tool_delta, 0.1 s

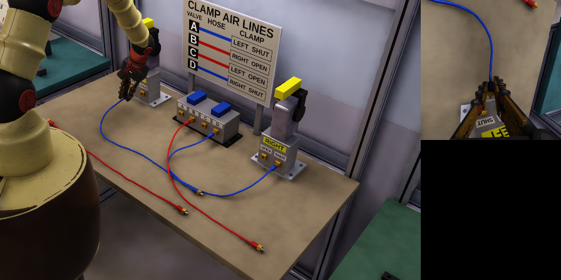R -282 960 1538, -30 93 23, -81 -37 46, 14. Base. Camera 1901, 3 60 80, 100 -5 0

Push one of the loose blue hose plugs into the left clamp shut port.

R493483507496499511486 B500500500
